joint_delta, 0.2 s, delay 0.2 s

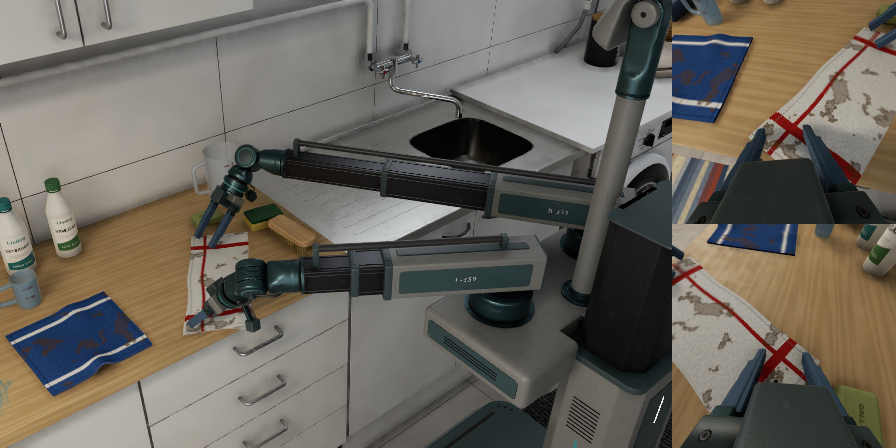R joints -35 236 236 38 -70 -67, 751 490 28, -6 67 -74, 100 9 0, 52. L joints 56 45 76 31 -60 -50, 493 648 28, 65 17 -74, 26 -96 0, 54. Torso joints 562. Camera -625 1175 1073, 65 -53 -55, -63 -78 0

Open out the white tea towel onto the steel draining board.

R500500500499500501500 L496502501485494509500
